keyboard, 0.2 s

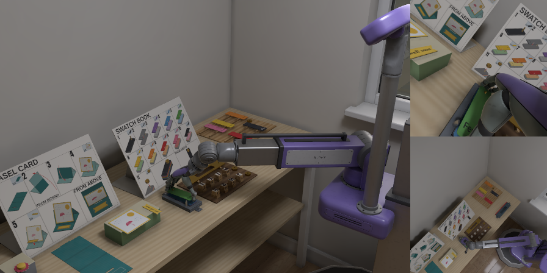R -99 1094 1697, -3 100 -8, -82 2 57, 93, tips 16 -18 118, 22 109 115, 4 113 119, -13 111 117, -28 102 98. Base. Camera 1135, 0 45 90, 100 0 0

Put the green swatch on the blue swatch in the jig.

> f2 w1 ring 0 -1 0
